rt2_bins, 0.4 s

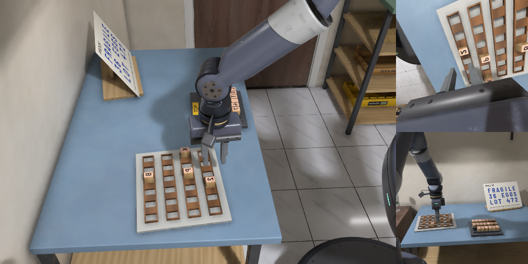R 552 53 68, -1 0 -100, 92 40 -1, 31. Camera 406 643 698, 22 -71 -67, -96 -29 -1

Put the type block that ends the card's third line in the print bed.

0 128 153 118 127 128 129 183
